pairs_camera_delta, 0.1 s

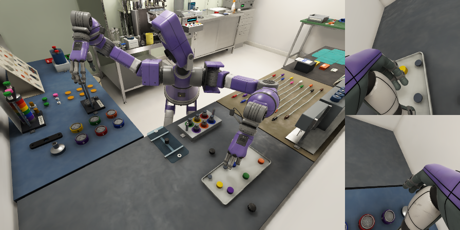R -374 -179 776, -1 77 64, -7 64 -77, 96, tips 15 -12 123, 21 106 124, 4 106 125, -13 107 122. L 242 188 729, -2 76 65, 54 -54 65, 38, tips 15 -20 125, 24 -73 125, 6 -73 125, -10 -40 66. Base. Camera 672, 1 -77 -64

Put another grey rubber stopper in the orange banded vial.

R: position x=+0 y=+0 z=+0 | L: position x=+0 y=+4 z=-4 rotation rx=-0.4 ry=+1.5 rz=+0.9 grip=-1 thumb thumb_x=+0 thumb_y=+0 thumb_z=+0 ring ring_x=+0 ring_y=+0 ring_z=+0 | base forward=+0 left=+0 turn_left=+0.0
